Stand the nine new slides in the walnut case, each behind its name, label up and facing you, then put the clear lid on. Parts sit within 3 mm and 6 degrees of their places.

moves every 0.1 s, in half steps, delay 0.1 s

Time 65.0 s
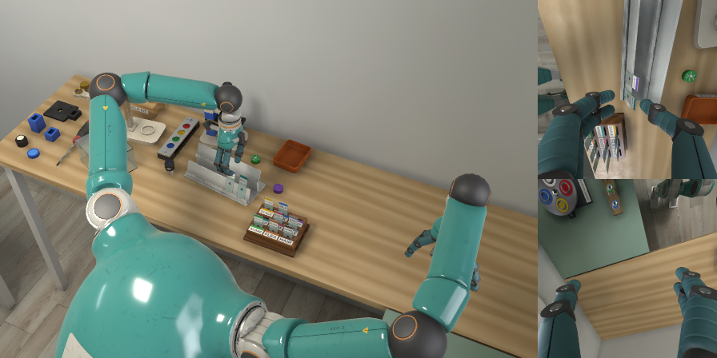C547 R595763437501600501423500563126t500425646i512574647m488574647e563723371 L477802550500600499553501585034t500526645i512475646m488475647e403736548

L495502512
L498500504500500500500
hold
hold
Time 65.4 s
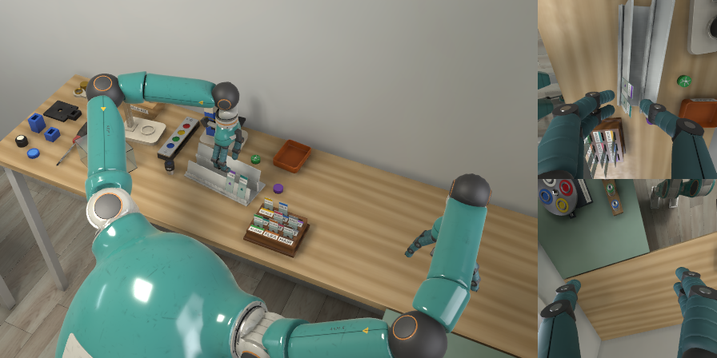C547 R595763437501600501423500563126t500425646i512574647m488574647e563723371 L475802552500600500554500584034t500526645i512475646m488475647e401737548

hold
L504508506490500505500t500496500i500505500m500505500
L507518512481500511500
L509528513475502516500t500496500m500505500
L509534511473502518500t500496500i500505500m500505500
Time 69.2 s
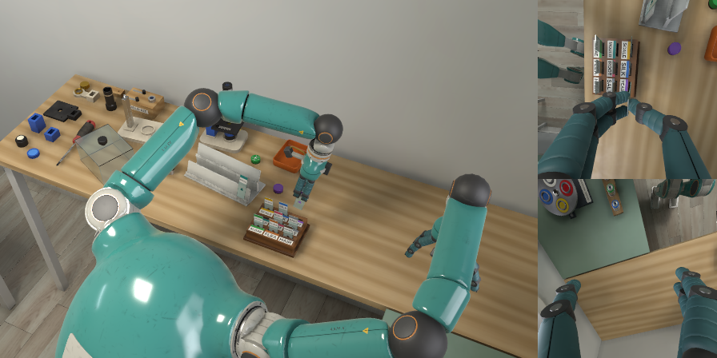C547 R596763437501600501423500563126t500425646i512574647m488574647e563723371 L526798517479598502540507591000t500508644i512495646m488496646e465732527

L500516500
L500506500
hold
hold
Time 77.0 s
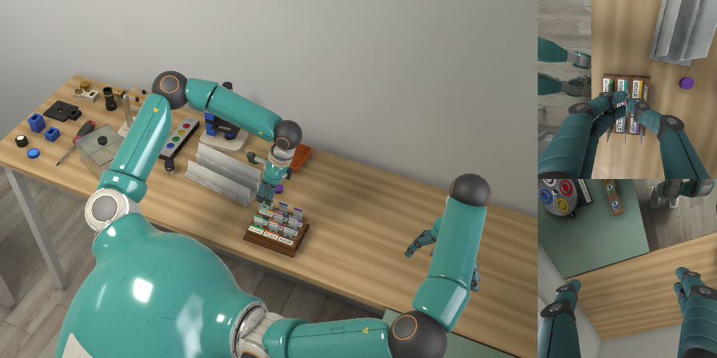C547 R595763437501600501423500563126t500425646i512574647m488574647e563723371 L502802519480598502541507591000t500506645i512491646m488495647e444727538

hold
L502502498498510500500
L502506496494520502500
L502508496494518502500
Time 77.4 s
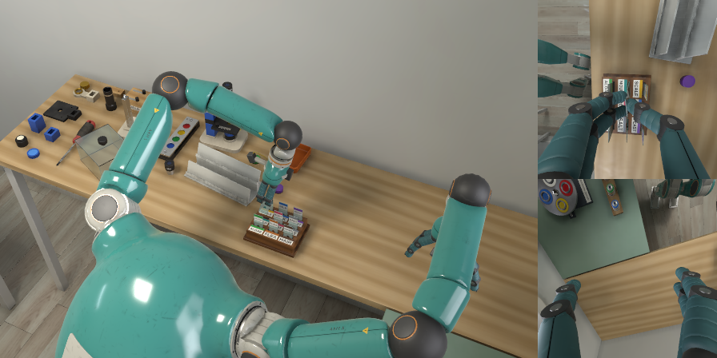C547 R595763437501600501423500563126t500425646i512574647m488574647e563723371 L502803518479598502545508589000t500506645i512491646m488495647e445727538

L502508496498512502500
L504510498
L504512498500502500500
L504512500
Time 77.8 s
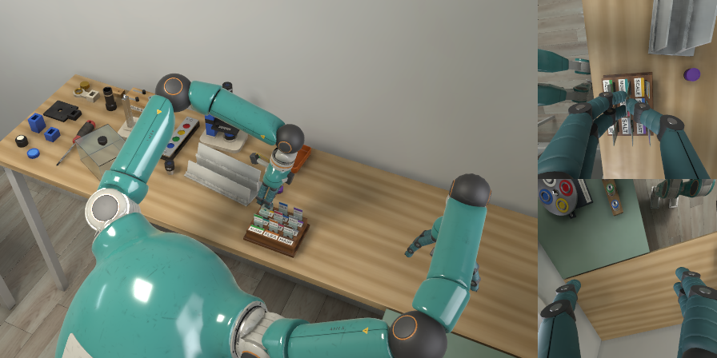C547 R595763437501600501423500563126t500425646i512574647m488574647e563723371 L503805518478598502552510585000t500506645i512491646m488495647e446729538

L504512500498500498500
L494514504493500486500
L481518509488500475500
L479522509488500475500
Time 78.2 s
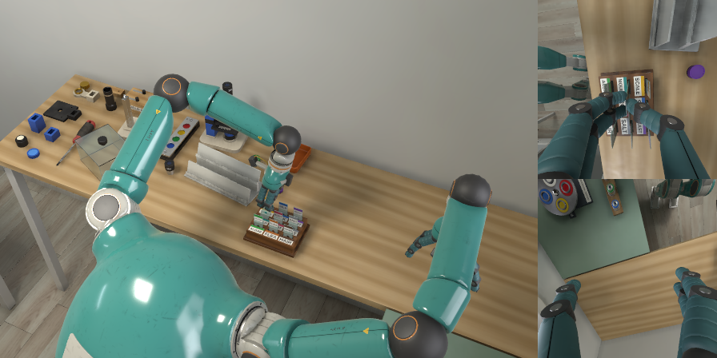C547 R596763437501600501423500563126t500425646i512574647m488574647e563723371 L503808518485599498553510585000t500506645i512492646m488495647e445731540

L486522507491500483500e455508519
L494516502495500490500
L498510500
hold
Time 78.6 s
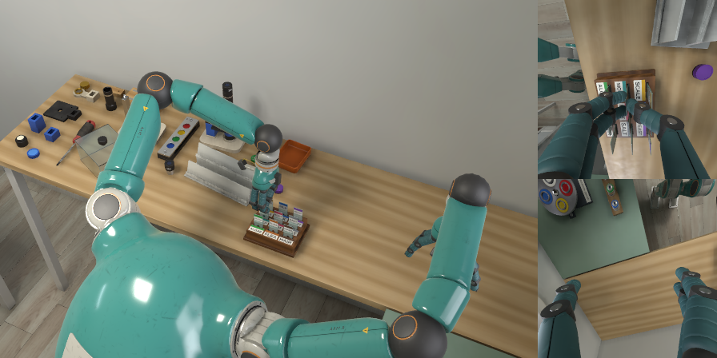C547 R596763437501600501423500563126t500425646i512574647m488574647e563723371 L500812519496600493554508584000t500506645i512492646m488495647e434733545

hold
L502500500
hold
Lt500486493i500511495m500514493
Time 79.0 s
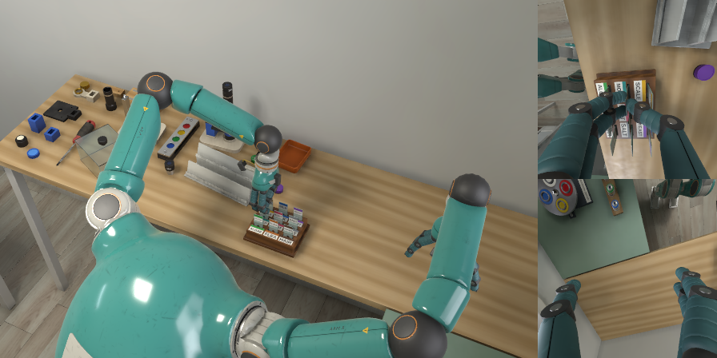C547 R595763437501600501423500563126t500425646i512574647m488574647e563723371 L500812519496600493553508584000t500506645i512492646m488495647e434733545

L500502500t500495498i500504499m500505498
L500504500t500501500i500499500m500499500
L500502500t500502500i500498500m500498500
L500494500t500503500i500497500m500497500
L500470500t500504500i500496500m500496500
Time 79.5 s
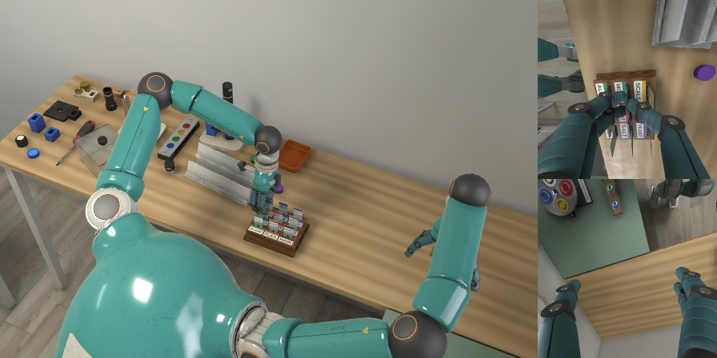C547 R595763437501600501423500563126t500425646i512574647m488574647e563723371 L500813519496600493553508584000t500508645i512490646m488493647e434733545

L496446502t500513499i500488500m500486499
L475432512t500520500i500480500m500479499
L451434523502502500500t500523500i500478500m500477499
L428456537502506500500i500485500m500484500
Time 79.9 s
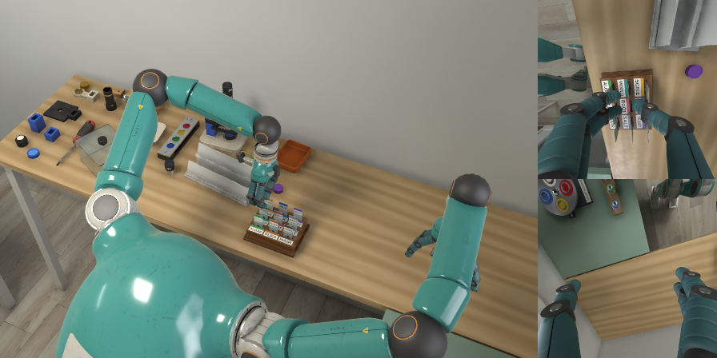C547 R596763437501600501423500563126t500425646i512574647m488574647e563723371 L498803520496600493553508584021t500519645i512480646m488482646e430730544

L415482544502506500500i500493500m500491500
L409498548500506500500e400508505
L407500549502508500500
L407500549502508500500
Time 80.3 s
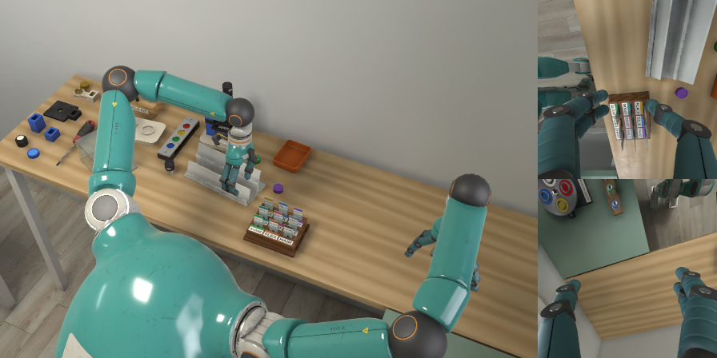C547 R595763437501600501423500563126t500425646i512574647m488574647e563723371 L481797529497600494557506582052t500535645i512466646m488466646e410729546

L407502549502506500500
L407502549502506500500
L407500549502506500500
L407500549502506500500
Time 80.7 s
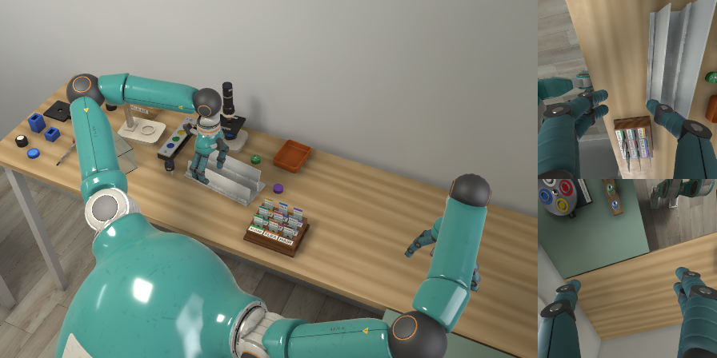C547 R595763437501600501423500563126t500425646i512574647m488574647e563723371 L461797539498600496561505579052t500535645i512466646m488466646e388735543

L407502549502506500500
L407502549502506500500
L409500548500506502500
L409500548502508502500
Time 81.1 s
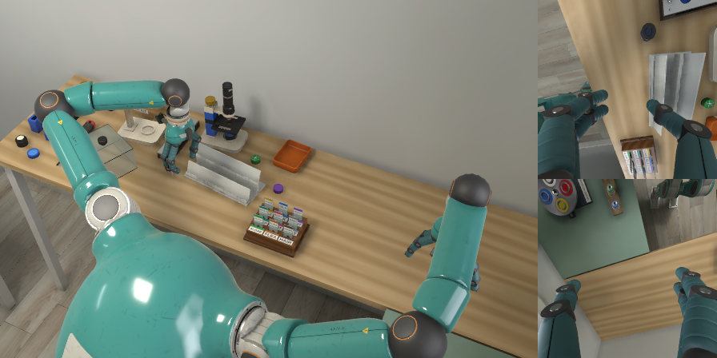C547 R595763437501600501423500563126t500425646i512574647m488574647e563723371 L441797549499600497565503576052t500535645i512466646m488466646e369742536

L409502546502508500500
L407502547502506500500e445532458
L407500549502506500500
L409500548502506500500
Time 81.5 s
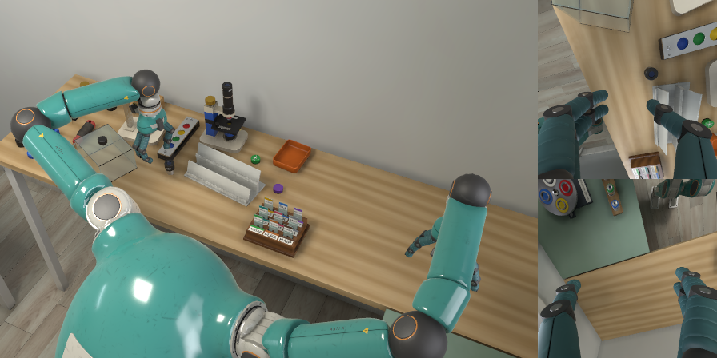C547 R595763437501600501423500563126t500425646i512574647m488574647e563723371 L421798559498600498569503573052t500535645i512466646m488466646e356748527

L407502549502506500500
L407500549502508500500
L407500549502508500500e478516473
L409500546502506500500e483518479
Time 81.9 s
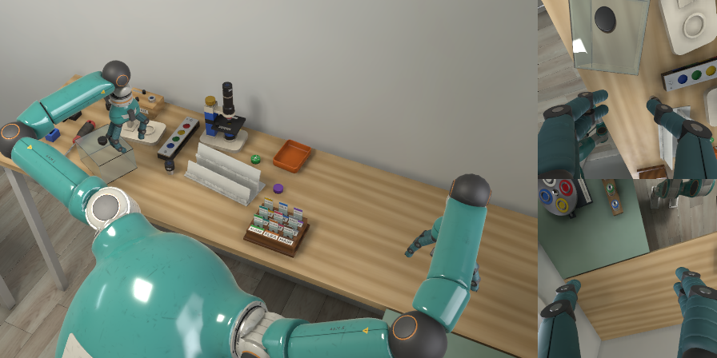C547 R595763437501600501423500563126t500425646i512574647m488574647e563723371 L402798569500600498572501569052t500535645i512466646m488466646e349752519

L413502544502506500500e487512483
L430502537502506500500e493504490
L452500525
L473500516502502502500
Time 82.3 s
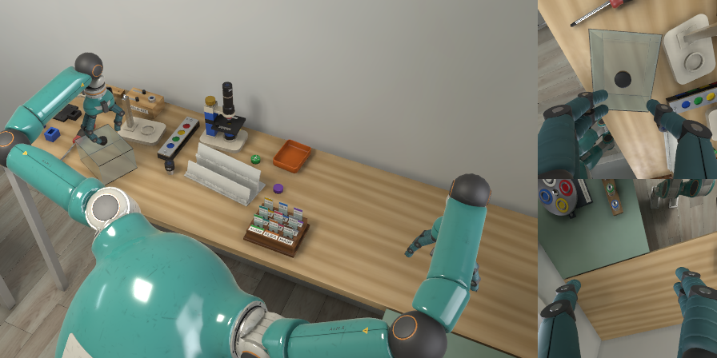C547 R595763437501600501423500563126t500425646i512574647m488574647e563723371 L384798579501600499575500566052t500535645i512466646m488466646e346755516

L488500507
L496500502
hold
hold
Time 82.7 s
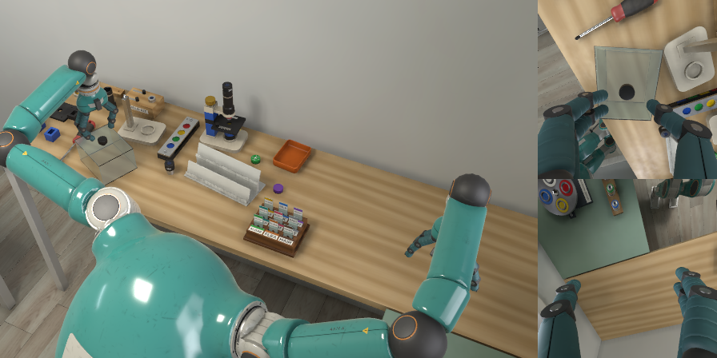C547 R595763437501600501423500563126t500425646i512574647m488574647e563723371 L380798581500600500576500565052t500535645i512466646m488466646e346755516

hold
L500508500t500495500i500505500m500505500
L498516500
L496524500
L496530500t500495500i500504500m500505500
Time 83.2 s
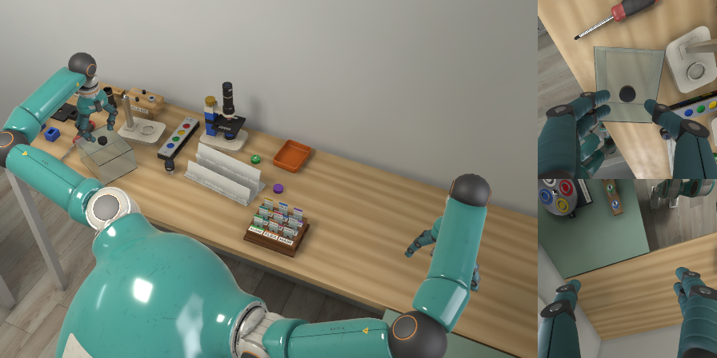C547 R595763437501600501423500563126t500425646i512574647m488574647e563723371 L379800581500600500576500565045t500532645i512469646m488469646e346755515

L498534500t500495500i500504500m500505500
L500532500t500495500i500504500
L500522500t500495500i500504500m500504500
L500514500t500495500i500504500m500504500e498508498
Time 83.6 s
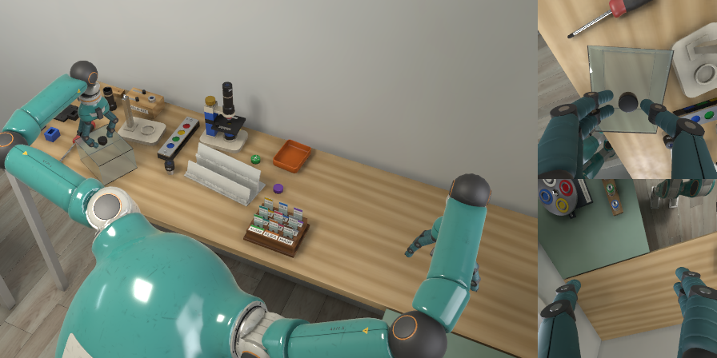C547 R595763437501600501423500563126t500425646i512574647m488574647e563723371 L379807581500600500576500565035t500526645i512473646m488474646e345755514

Lt500495500i500504500m500504500
Lt500495500i500504500m500504500
L498500500t500501500i500504500m500504500
Li500504500m500504500
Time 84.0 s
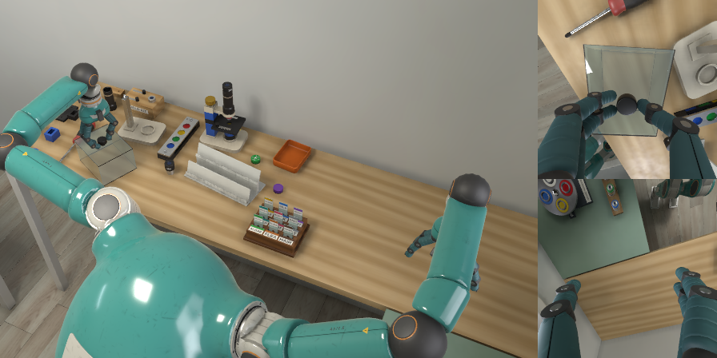C547 R595763437501600501423500563126t500425646i512574647m488574647e563723371 L379808581500600500576500565025t500521645i512478646m488479646e345756514

Li500504500m500504500
Li500504500m500504500
Li500504500m500499500
Li500504500m500499500
Li500504500
Lt500497499i500501499m500502499
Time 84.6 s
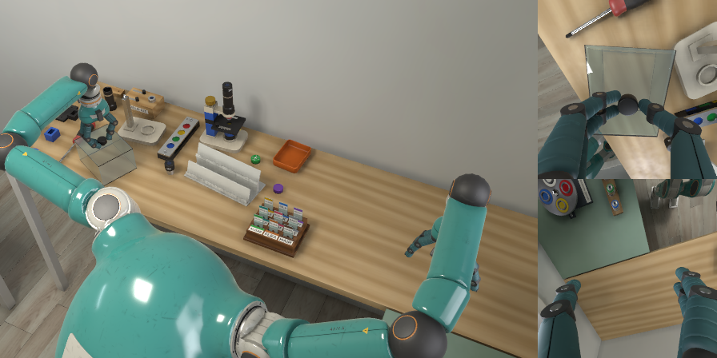C547 R595763437501600501423500563126t500425646i512574647m488574647e563723371 L379808581500600500576500565024t500524645i512484647m488481646e345756514

Lt500491497i500505498m500507498
Lt500490497i500506498m500508498
Lt500490497i500507497m500507498
L500492500t500489497i500509497m500508498
L500474500t500487496i500510496m500510497
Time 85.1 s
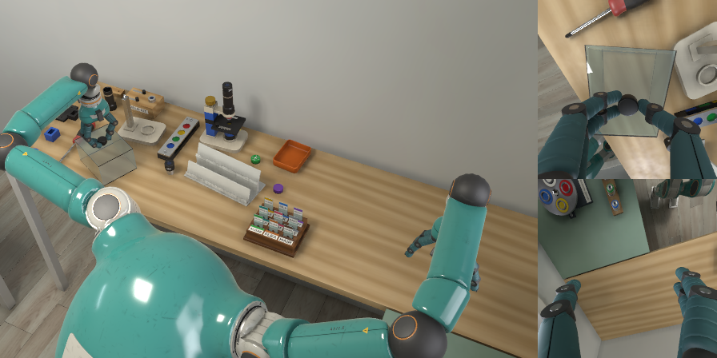C547 R595763437501600501423500563126t500425646i512574647m488574647e563723371 L379808581500600500576500565020t500522645i512485646m488484646e345756514

L500454500
L500432498t500486495i500511496m500511496
L506416496t500484494i500513495m500513495
L517408491t500482493i500514494m500515494
